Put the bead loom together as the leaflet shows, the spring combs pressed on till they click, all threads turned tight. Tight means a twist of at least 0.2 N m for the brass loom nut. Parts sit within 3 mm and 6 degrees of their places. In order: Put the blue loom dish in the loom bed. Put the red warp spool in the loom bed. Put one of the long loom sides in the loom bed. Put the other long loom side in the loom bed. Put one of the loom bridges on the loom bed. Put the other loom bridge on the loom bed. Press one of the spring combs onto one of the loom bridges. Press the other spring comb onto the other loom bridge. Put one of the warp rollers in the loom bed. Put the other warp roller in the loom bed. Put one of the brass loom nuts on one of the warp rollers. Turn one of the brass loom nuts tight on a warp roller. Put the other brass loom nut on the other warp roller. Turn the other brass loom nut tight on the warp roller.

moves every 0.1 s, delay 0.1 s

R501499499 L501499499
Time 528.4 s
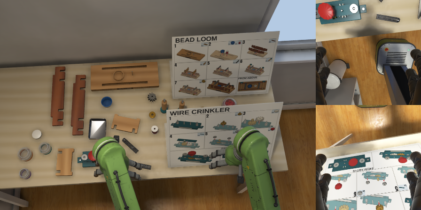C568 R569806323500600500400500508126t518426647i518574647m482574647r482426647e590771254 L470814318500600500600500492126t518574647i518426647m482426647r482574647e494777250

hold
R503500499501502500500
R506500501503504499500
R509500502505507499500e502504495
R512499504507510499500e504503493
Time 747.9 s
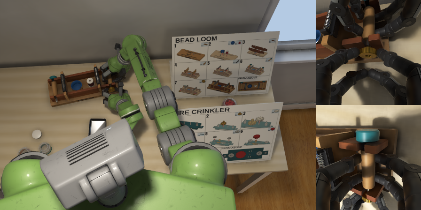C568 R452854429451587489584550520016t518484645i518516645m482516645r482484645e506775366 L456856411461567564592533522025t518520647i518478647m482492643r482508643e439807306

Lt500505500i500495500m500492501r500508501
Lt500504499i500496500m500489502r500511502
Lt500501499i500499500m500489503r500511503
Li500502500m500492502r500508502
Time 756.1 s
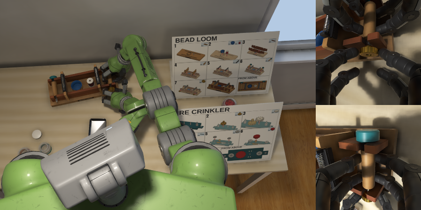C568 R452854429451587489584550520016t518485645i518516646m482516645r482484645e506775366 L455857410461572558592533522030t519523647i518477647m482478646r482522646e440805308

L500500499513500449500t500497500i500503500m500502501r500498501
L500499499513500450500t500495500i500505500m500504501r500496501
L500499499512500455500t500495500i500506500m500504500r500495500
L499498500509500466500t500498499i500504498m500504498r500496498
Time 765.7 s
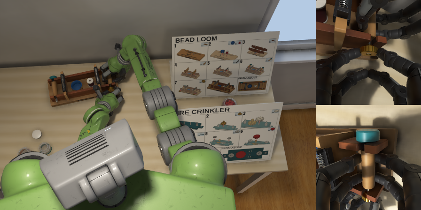C568 R452854429452587489584550520016t518484645i518516646m482515645r482484645e506775366 L456857410503574567595477522021t519519646i518482646m482494642r482506642e431802295

L500500500488499552500t499489496i500516494m500505498r500495498
L501499500488499551500t499486495i500519493m500508496r500491496
L501499499489499546500t500489496i500515494m500508496r500492496
L501499499491500535500t500496499i500505499m500502499r500498499
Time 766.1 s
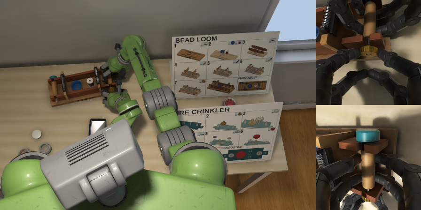C568 R452854429451587489584550520016t518484645i518516646m482515645r482484645e506775366 L455856410451567556586546521021t518519646i518482646m482494642r482506643e443800312

L500499499494500522500t501501500i500499500m500499500r500501500
L500499499499500505500t500502500i500499500m500498500r500502500
L499499499502500490500t500502500i500499500m500498500r500502500
L498500499506500474500t500502499i500498499m500498500r500503500
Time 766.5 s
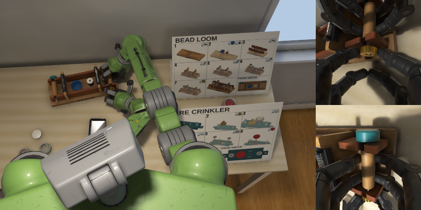C568 R452854429451587489584550520016t518484645i518516646m482515645r482484645e506775366 L455856410443562554580557519026t519521646i518479646m482492643r482508643e447800315

L499501499509500461500t500503500m500497501
L499501499511500452500t500501500i500499500m500497501r500503501
L500499500512500448500t499498501i500501501m500493504r500507504
L500498500513500450500t499496501i500503501
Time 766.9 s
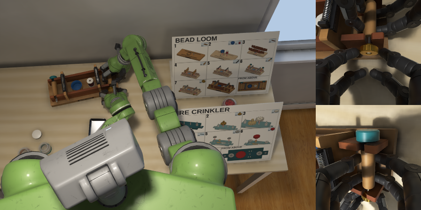C568 R452854429451587489584550520016t518484645i518516646m482515645r482484645e506775366 L456857410488576563597497523029t519523646i518478646m482488644r482512644e434801300

L500498500512500455500t500496500i500504500
L499499500510500466500t500499499i500501499m500500501r500500501
L499499500506500478500t500494498i500509497m500509497r500491497
L500500500502500495500t500487495i500517493m500518492r500482492
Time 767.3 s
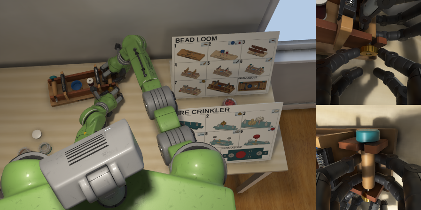C568 R452854429451587489584550520016t518484645i518516646m482515645r482484645e506775366 L457856411523565573583448520024t518520646i518480646m482486646r482514646e430803290

L501500499498500510500t500484493i500522491m500521489r500479489
L502500499494500526500m500514493r500486493
L501501499490500538500t500484494i500522491m500513494r500487494
L500501499488500548500
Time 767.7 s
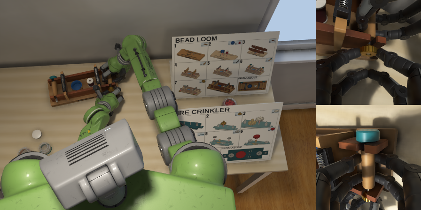C568 R452854429452587489584550520016t518484645i518516646m482515645r482484645e506775366 L456857411502574568595477522021t518518646i518482646m482495642r482506642e431801295

L500500500488500552500
L500499500488500551500
L500499499489499546500t500489496i500517494m500510496r500490496
L500498499492499535500t500496499i500506499m500503499r500497499
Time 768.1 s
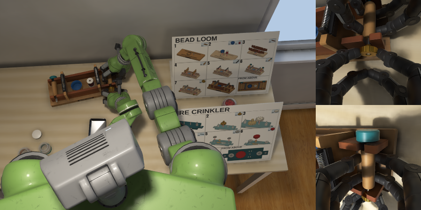C568 R452854429451587489584550520016t518484645i518516646m482515645r482484645e506775366 L455857410452567556587546520021t518518646i518482646m482494643r482506643e443800312

L500498500494500524500t500501500i500499500m500499500r500501500
L500499499497500512500t500501500
L500499499t500501499i500498499m500499499r500501499
Lt500502500i500498500m500498500r500502500
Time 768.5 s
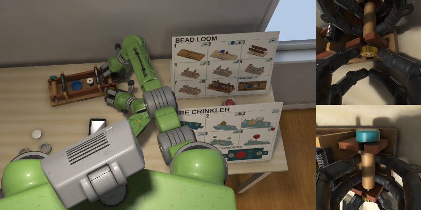C568 R452854429451587489584550520016t518484645i518516646m482515645r482484645e506775366 L454856410437557553574565518026t518521646i518480646m482493643r482507643e449799317

Lt500503500i500497500m500497500r500503500
L500500500500500499500i500499500
L500500500501500493500t500501500i500501500m500495501r500505501
L500500499503500485500t500499500i500500501m500490502r500510502
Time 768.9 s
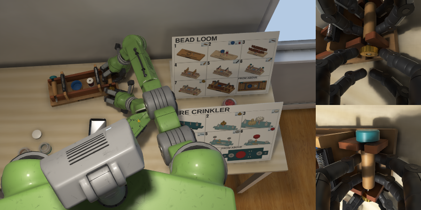C568 R452854429451587489584550520016t518484645i518516646m482515645r482484645e506775366 L455856410440559553576562518030t518524646i518478646m482489643r482511643e448799317

L499500499506500473500m500490503r500510503
L499501499509500462500m500492502r500508502
L499500499512500453500m500495501r500505501
L499500499513500448500t500498501i500503500m500501501r500499501
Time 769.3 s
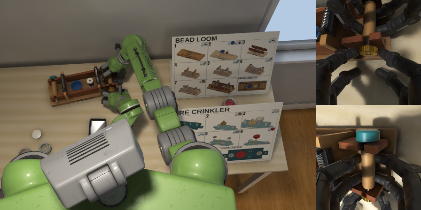C568 R452854429451587489584550520016t518484645i518516646m482515645r482484645e506775366 L455857410473575561596516523029t518522646i518478647m482479646r482521646e437800304

L500499499512500449500t500496501i500505500m500504501r500496501
L500498500511500455500t500495500i500505500
L499498500510500466500t500498499i500503499m500502499r500498499
L499499500507500478500t500493497i500512496m500509496r500491496
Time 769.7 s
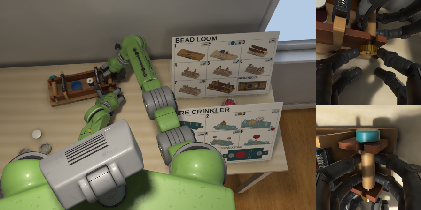C568 R452854429452587489584550520016t518484645i518516646m482515645r482484645e506775366 L457856411519567571586454521024t518520647i518480647m482483647r482518647e430802291

L500500500502500495500t500487494i500520491m500517492r500483492
L501500500498500510500t500484493i500522490m500518491r500482491
L501500500494500526500t500483493i500523490m500514494r500486494
L501500499490500538500m500509496r500490496
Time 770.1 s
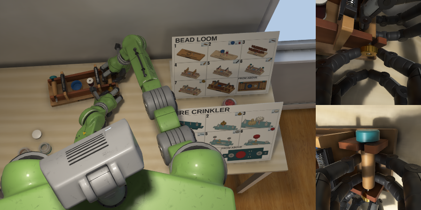C568 R452854429452587489584550520016t518484645i518516646m482515645r482484645e506775366 L456856411513570570590462521021t519519646i518482646m482494641r482506641e430801292

L500500499488500548500t500484494
L500500500488500553500
L500500500488500551500
L501499500489499546500t500488496i500518493m500507497r500493497
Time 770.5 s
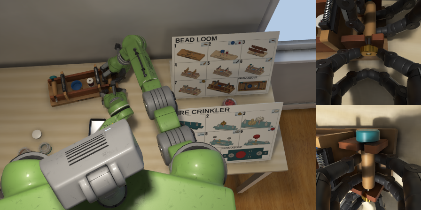C568 R452854429451587489584550520016t518484645i518516646m482515645r482484645e506775366 L455857410462572559593531521021t519518646i518482646m482494641r482506642e440799308

L501498499492499535500t500496499i500506498m500502499r500498499
L500498499495500523500t500501500i500499500m500499500r500501500
L500499499498500506500t500501500i500499500m500499500r500501500
L499500499502500490500t500501500i500499500m500498500r500502500
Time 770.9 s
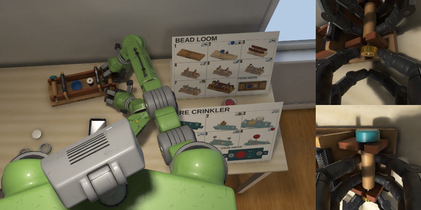C568 R452854429451587489584550520016t518484645i518516646m482515645r482484645e506775366 L455856410440559554577562518025t519521646i518480646m482493642r482507642e448798316

L498500499506500473500t500502500i500498500m500498500r500502500
L498501499509500461500t500503500m500498500r500502500
L499500499511500453500
L500500499512500449500t500497500i500503500m500493504r500508504
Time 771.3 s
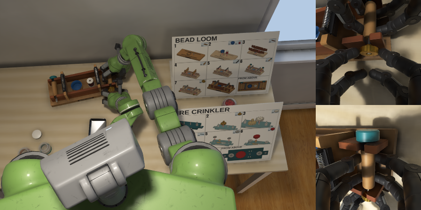C568 R452854429451587489584550520016t518484645i518516646m482515645r482484645e506775366 L455857410473575561596516523029t519523646i518478647m482491642r482509642e437799304

L500499499512500450500t500495500i500505500
L500499500512500455500
L499499500510500465500t500498499i500504499m500501500r500499500
L499499500506500478500t500492497i500513495m500510496r500489496
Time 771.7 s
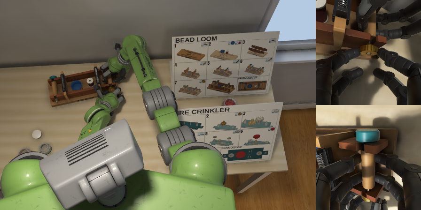C568 R452854429452587489584550520016t518484645i518516646m482515645r482484645e506775366 L456856411519567572586454521024t519520647i518481647m482485646r482516646e430801291

L500500500502500495500t500486494i500521491m500518492r500481492
L501500500498500510500t500484494i500522491m500518492r500482492
L502500499494501526500t500483494i500522491r500487495
L501501499490500538500t500484494
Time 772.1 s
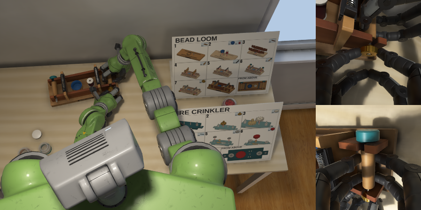C568 R452854429452587489584550520016t518484645i518516646m482515645r482484645e506775366 L456856411513570570590462521021t519519646i518482646m482494642r482506642e430800292

L500501500488500548500i500523490
L500500500488499553500t500486495i500522491m500511496r500490495
L500499500488499552500t500487495i500520492m500510496r500491495
L500499500489499546500t500490497i500515495m500507497r500494497
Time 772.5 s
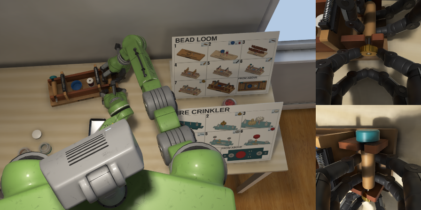C568 R452854429451587489584550520016t518484645i518516646m482515645r482484645e506775366 L455857410462571559592531522021t519519646i518482646m482494643r482505643e440798308

L501498499491500535500t500497499i500505499m500502499r500498499
L500498499494500522500t500501500i500499500m500499500r500499500
L499499500499500505500m500499500r500501500
L499500499502500490500t500501500i500499500m500498500r500501500
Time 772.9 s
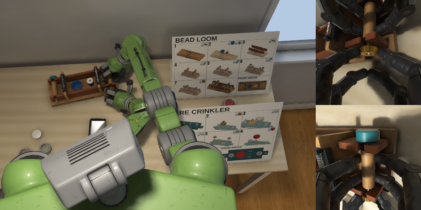C568 R452854429451587489584550520016t518484645i518516646m482515645r482484645e506775366 L455856410440560553577561518025t519520646i518480647m482492643r482507643e448798317

L499500499506500474500t500502500i500498500r500502500
Rt500520491m500472486 L499500499509500462500t500503500i500497500m500497500r500503500
L499500499511500453500
L499500499512500448500t499497500i500504500m500493503r500508503
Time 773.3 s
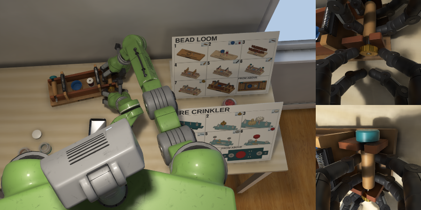C568 R452854429451587489584550520016t518484645i518516646m482515645r482484645e506775366 L455857410473575560596516522030t519523646i518477647m482490643r482509643e437799305

L500499499512500449500i500505500
L500499500512500455500t500495500i500505500
L500498500510500466500t500498499i500504498m500502499r500497499
L499499500507500478500t500492497i500514495m500512496r500487496
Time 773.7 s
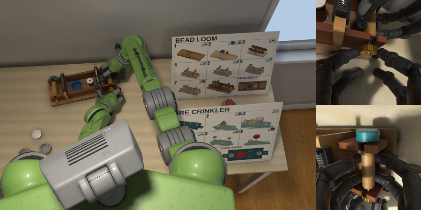C568 R452854429452587489584550520016t518484645i518516646m482515645r482484645e506775366 L457856411519567571586454520024t518520647i518480647m482485646r482515646e430800291

L500500500502500495500t500486494i500521490m500520491r500480491
L500500500498500510500t500485494i500523490m500518492r500482491
L501500500493500526500t500483494i500522491m500514494r500486494
L501500499490500538500t500484494m500513494r500487494
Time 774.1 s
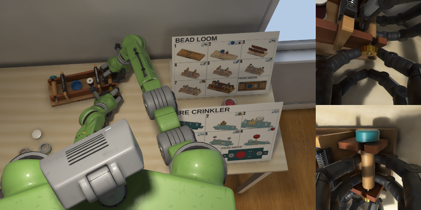C568 R452854429452587489584550520016t518484645i518516646m482515645r482484645e506775366 L456856411513570570590463521021t518519646i518482646m482494643r482505643e430800293

L501500499489500548500
L500500500488500553500t500486494i500522491m500512494r500488494
L500500500488499552500t500487495i500520492m500510495r500490495
L500499500489499546500t500491497i500515495m500507497r500493497
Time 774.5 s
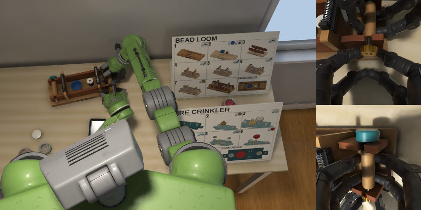C568 R452854429451587489584550520016t518484645i518516646m482515645r482484645e506775366 L455857410462572559593531522021t518519646i518482646m482494643r482505643e440798308

L501498499491500535500t500497499i500505499m500503499r500497499
L500499499494500523500t500501500i500499500m500499500r500501500
L500499500497500512500t500501500
Lt500501500i500499500m500499500r500501500
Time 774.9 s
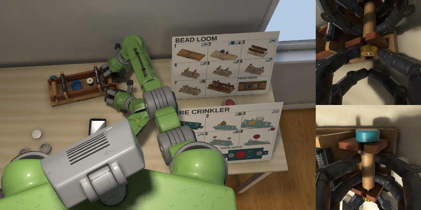C568 R452854429451587489584550520016t518484645i518516645m482515645r482484645e506775366 L455856410438558553575564518025t518521646i518480647m482493643r482507644e449797318

Lt500502500i500498500m500498500r500502500
L499500499t500503500i500497500m500497500r500503500
Le499512499
L500500499500500499500t500501500i500499500m500490502r500510502
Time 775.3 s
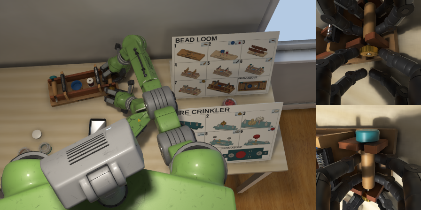C568 R452854429451587489584550520016t518484645i518516645m482515645r482484645e506775366 L454856410438558553574565517030t518524646i518477647m482490643r482510644e449797318

L500500499502500493500t500499500m500489502r500511502
L499500499504500485500m500490502r500510502
L499500499506500473500
L499500499509500462500m500497501r500504501
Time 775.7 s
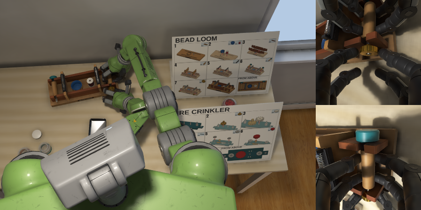C568 R452854429451587489584550520016t518484645i518516645m482515645r482484645e506775366 L455856410451567556586547520030t518523646i518477647m482479646r482521646e444798313

L499500499511500453500m500498501
L499500499512500449500t500498501i500503500m500501501r500498501
L500499500512500450500t500496500i500505500m500504500r500496500
L500499500512500455500t500495500i500505500m500505500r500495500
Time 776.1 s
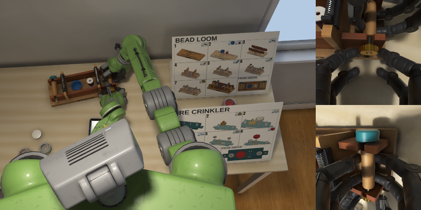C568 R452854429452587489584550520016t518484645i518516646m482515645r482484645e506775366 L456857410501575566595479522026t518521647i518479647m482479647r482521647e432799296

L499498500510500466500t500498499i500502499m500502499r500498499
L499499500506499478500t500493498i500511496m500509497r500490497
L500500500502500494500t500487495i500519492m500517493r500483493
L501500500498500510500t500484493i500522490m500519491r500481491
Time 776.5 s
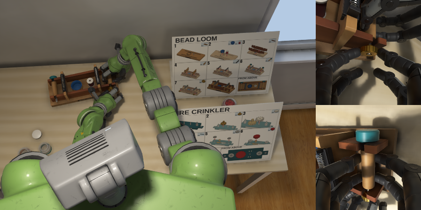C568 R452854429451587489584550520016t518484645i518516645m482515645r482484645e506775366 L456856411523564573583448520022t518520647i518482646m482489643r482510643e430801290

L502501499493501526500i500521491m500512494r500488494
L501501499490500538500t500483493i500523490m500510496r500490496
L500501499489500548500t500484494i500523491m500509497
L500500499488500553500
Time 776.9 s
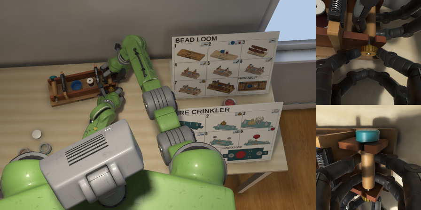C568 R452854429452587489584550520016t518484645i518516646m482515645r482484645e506775366 L456857411490576565597494522021t519518646i518482646m482494642r482505642e433798300

L500500499488499551500
L500499500489499546500t500488496i500518494m500507497r500493497
L500498500491500535500t500496499i500506498m500503499r500498499
L500498499494500522500t500501500i500499500m500499500r500501500
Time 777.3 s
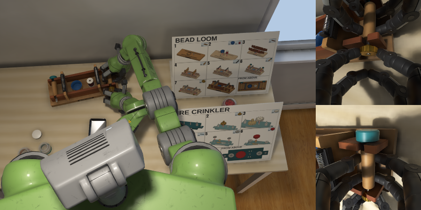C568 R452854429451587489584550520016t518484645i518516645m482515645r482484645e506775366 L455856410444562554581556519022t519519646i518481646m482494642r482506642e447797315

L500499499499500505500m500499500r500501500
L499500499503500490500t500501500i500498500m500498500r500501500
L498500499506500473500t500502500i500498500m500498500r500502500
L499501499509500461500t500502500i500498500m500497500r500502500
